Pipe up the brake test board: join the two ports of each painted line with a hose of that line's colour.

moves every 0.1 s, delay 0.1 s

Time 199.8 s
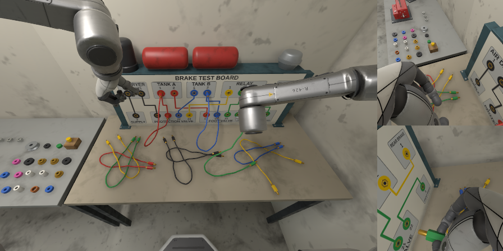C548 R563621364475568569594533502002t517536623i519561622m507549567r488547560e619538308 L449574351535583544592461500010t517468623i518430624m507453580r489457571e384493294 E499547

R514544530490498504500t496522490e497520504
R515541533489498504500t496522490e493518507
R516538536489499505500t496522490
R517533541489499505500t496522490
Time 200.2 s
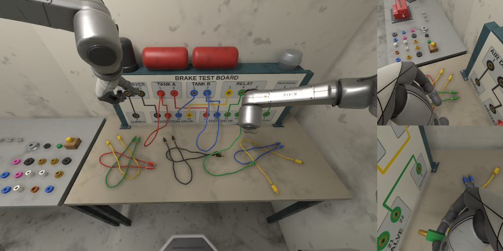C548 R568640377470576557592538498002t517536622i519561622m507549567r488547560e617547310 L449574351535583544592461500010t517468623i518430624m507453580r489457571e384493294 E499547

R519527545489498505500t496522490
R517518543492498504500t496522490
R513510534t496522490
R508502521t496522490
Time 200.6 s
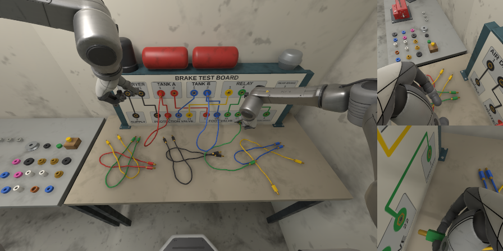C548 R575651393464581546590543494002t517536622i519561622m507549567r488547560e612555313 L449574351535583544592461500010t517468623i518430624m507453580r489457571e384493294 E499547

R503498509t496522490
Rt495520492i503484492
Rt495515494i502489495
Rt496511496i501493497
